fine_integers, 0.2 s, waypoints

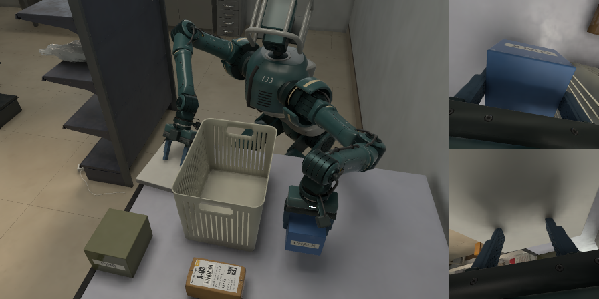R 533 69 757, 48 27 -84, -49 87 0, 63. L 398 590 869, 1 1 -100, 71 -70 0, 89. Camera 827 903 1567, -39 -64 -66, -85 53 -1
53314,6932,75732,-6512,24902,1953,6345,39776,58973,86910,-28882,-12120,-157,8871

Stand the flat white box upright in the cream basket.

47385,2254,75049,-5913,25232,1735,6353,39833,58973,87041,-28863,-12180,-63,8300
